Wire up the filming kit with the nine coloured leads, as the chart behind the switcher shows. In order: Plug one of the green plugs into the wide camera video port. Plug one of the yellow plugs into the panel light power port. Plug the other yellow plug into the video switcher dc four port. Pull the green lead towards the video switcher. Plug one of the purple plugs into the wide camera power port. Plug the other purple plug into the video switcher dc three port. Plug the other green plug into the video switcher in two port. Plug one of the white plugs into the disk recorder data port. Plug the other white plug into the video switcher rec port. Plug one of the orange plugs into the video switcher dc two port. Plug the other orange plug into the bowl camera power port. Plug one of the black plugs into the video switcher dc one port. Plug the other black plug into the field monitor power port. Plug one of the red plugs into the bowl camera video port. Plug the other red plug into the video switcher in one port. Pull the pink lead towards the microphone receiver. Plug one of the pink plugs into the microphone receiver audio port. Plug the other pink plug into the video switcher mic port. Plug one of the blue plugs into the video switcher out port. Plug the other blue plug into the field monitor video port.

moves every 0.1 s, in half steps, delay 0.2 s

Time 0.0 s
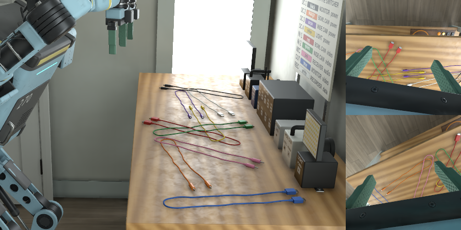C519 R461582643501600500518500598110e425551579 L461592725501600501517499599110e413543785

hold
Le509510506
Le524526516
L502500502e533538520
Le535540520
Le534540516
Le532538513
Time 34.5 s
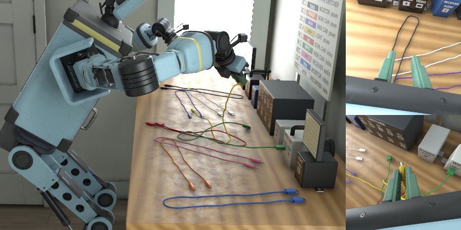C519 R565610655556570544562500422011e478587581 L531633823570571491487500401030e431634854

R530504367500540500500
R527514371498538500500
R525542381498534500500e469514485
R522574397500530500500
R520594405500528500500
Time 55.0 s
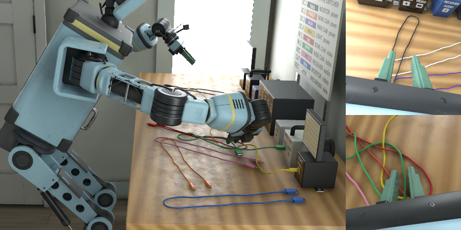C519 R558665665473571565593500538019e502613602 L531633823570571491488500401030e431634854

hold
hold
R500504502500500500481
hold
hold
hold
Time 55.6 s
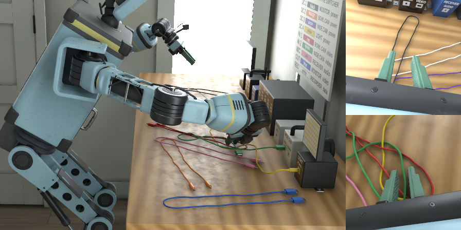C519 R558666665473571565593500538017e502613602 L531633823570571491488500401030e431634854

hold
hold
R497502514
R493500528
R488496546
R486494559
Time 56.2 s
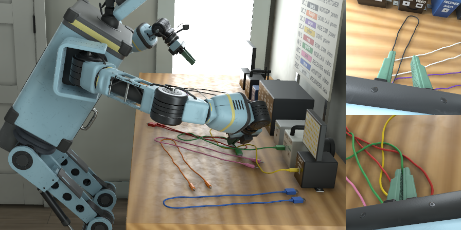C519 R557666667473571565593500538003e502613602 L531633823570571491488500401030e431634854

R483494575
R480498585
R480500583e519498527
R481500575e519496527
R485500561
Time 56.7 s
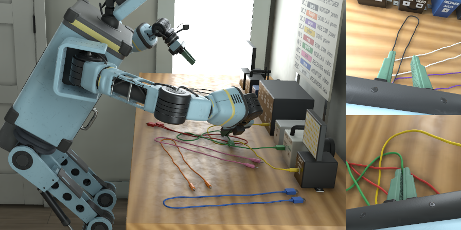C519 R553665685473571565593500538003e504614606 L531633823570571491488500401030e431634854

R488504548
R493502534
R495502522
hold
hold
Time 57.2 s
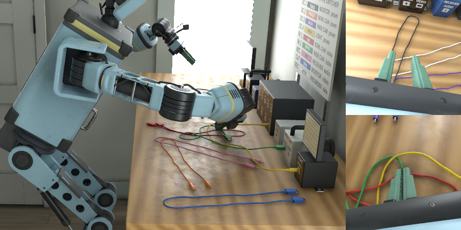C519 R550665699473571565593500538003e508614612 L531633823570571491488500401030e431634854

R500500500
hold
R500500500500500500510
R500500500500500500507
hold
hold
